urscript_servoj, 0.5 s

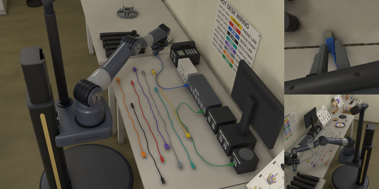R joints -39 79 16 19 76 -66, 578 510 21, -7 35 -93, 98 21 1, 16. Torso joints 383. Base. Camera -38 -1305 1280, 21 73 -65, 96 -26 2
servoj([-0.6796, 1.3750, 0.2801, 0.3352, 1.3184, -1.1567])
rq_move(218)
set_torso([0.383])
set_base([0.000, 0.000, 0.0000])

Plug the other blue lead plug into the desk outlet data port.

servoj([-0.6806, 1.3576, 0.2836, 0.3316, 1.3275, -1.1335])
rq_move(255)
set_base([0.000, 0.000, -0.0002])
